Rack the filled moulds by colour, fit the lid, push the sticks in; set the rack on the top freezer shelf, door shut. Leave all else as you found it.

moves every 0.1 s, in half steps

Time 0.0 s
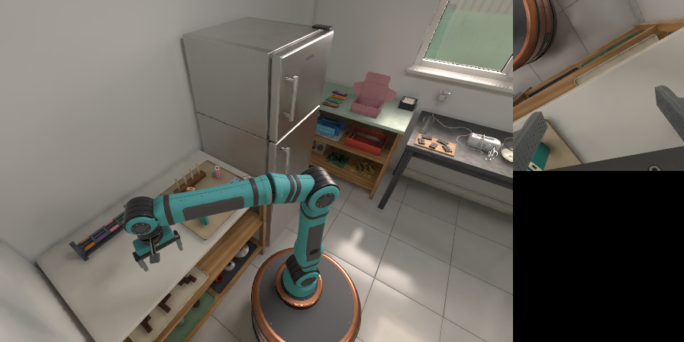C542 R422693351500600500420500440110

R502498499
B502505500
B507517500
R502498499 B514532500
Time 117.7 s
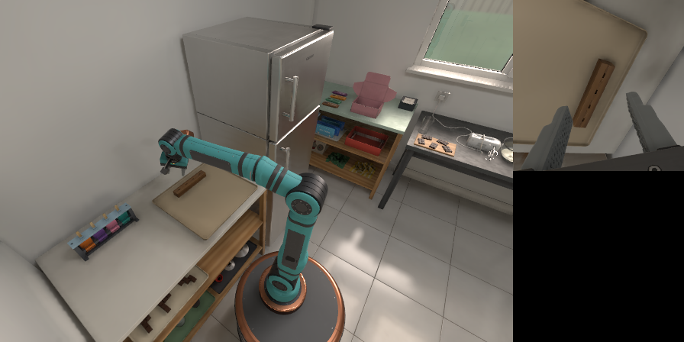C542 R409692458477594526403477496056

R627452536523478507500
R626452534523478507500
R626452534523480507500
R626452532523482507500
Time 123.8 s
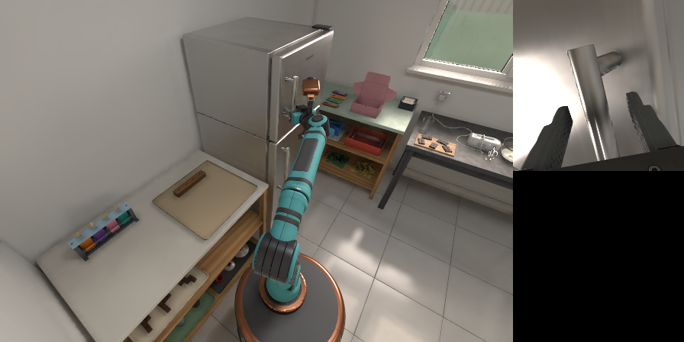C542 R542639514462510592408500462046

R501498497500500500460
R501498497500500500478
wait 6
R501496497
hold
hold
R508496492
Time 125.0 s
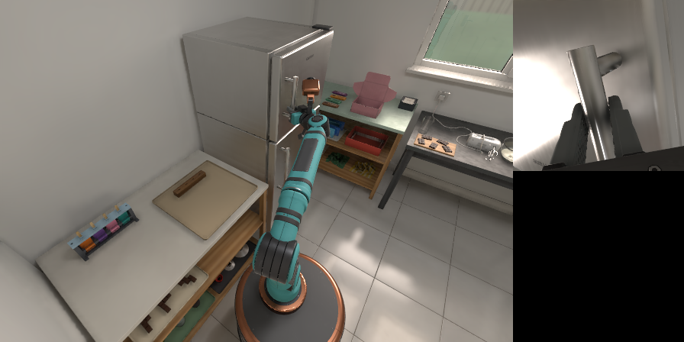C542 R542639514462510592408500462022

R513496490
R520496485
R529496481500498500505
R543496474
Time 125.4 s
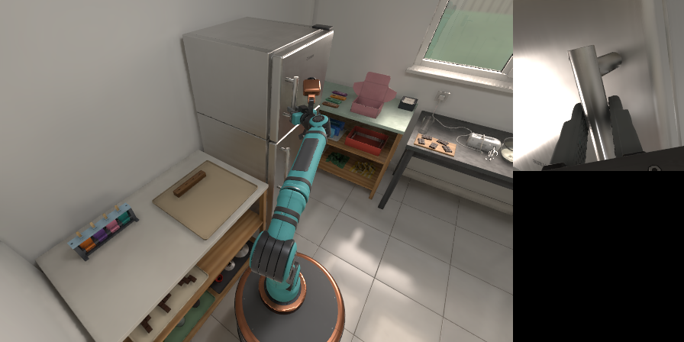C542 R543639513461510592408500461022

R562496466500496500500
R591496458500496500500
R611496455500494500500
R619496458500494500500
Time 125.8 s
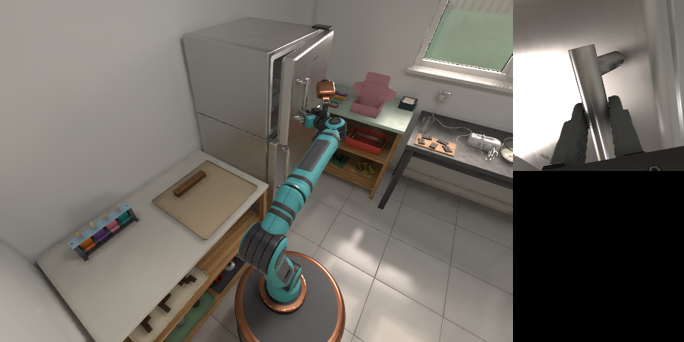C542 R557639506457510590410500457022

R625498462500494500500
R632498468500494500500
R638498472500494500500
R640498480500494500500
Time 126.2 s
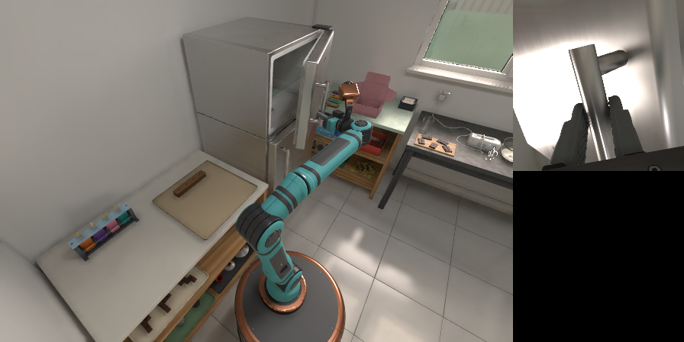C542 R578639500452510587412500452022

R640498486500494500500
R641498493500494500500
R642498499500494500500
R640498506501494502500
